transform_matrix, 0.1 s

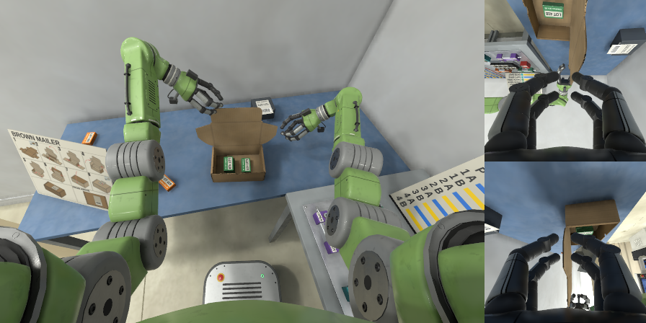R 656 -212 172, 6 73 -68, -99 10 2, 18, tips 18 -17 146, 18 17 147, -18 17 147, -18 -17 146. L 640 72 342, 1 -74 -67, 100 3 -2, 19, tips 18 17 147, 18 -17 146, -18 -18 147, -18 18 147. Base. Head -2 56. Camera 107 -3 770, 56 -2 -83, -3 -100 0
right matrix: -0.081 -0.995 0.064 0.656 -0.678 0.102 0.728 -0.212 -0.730 0.016 -0.683 0.172; gripper: 0.018; thumb: 0.018 -0.017 0.146; index: 0.018 0.017 0.147; middle: -0.018 0.017 0.147; ring: -0.018 -0.017 0.146
left matrix: -0.039 0.999 0.012 0.640 0.671 0.035 -0.741 0.072 -0.740 -0.021 -0.672 0.342; gripper: 0.019; thumb: 0.018 0.017 0.147; index: 0.018 -0.017 0.146; middle: -0.018 -0.018 0.147; ring: -0.018 0.018 0.147
base: 0.000 0.000 0.000
head: -0.033 0.978

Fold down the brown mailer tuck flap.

right matrix: -0.076 -0.995 0.068 0.663 -0.665 0.101 0.740 -0.212 -0.743 0.011 -0.670 0.172; thumb: 0.018 -0.017 0.147; ring: -0.018 -0.017 0.147
left matrix: -0.017 1.000 -0.004 0.665 0.646 0.008 -0.763 0.031 -0.763 -0.016 -0.646 0.335; gripper: 0.018; middle: -0.018 -0.018 0.146
